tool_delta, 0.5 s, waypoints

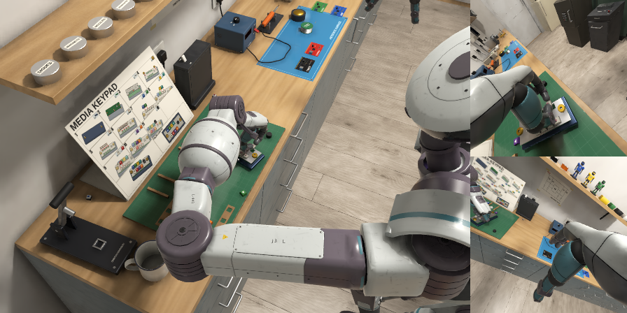R 486 692 1161, 0 100 0, -86 0 51, 119, tips 21 -14 152, 30 130 154, 6 130 155. L 65 1041 920, -4 100 -4, -63 -5 -78, 1, tips 24 -41 133, 27 -71 136, 8 -55 81. Camera 1097, 1 77 64, 100 -1 0

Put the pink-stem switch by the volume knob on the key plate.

R500500500t500500500i500500500 L501502509500500498499t501495498i501504498m500500500
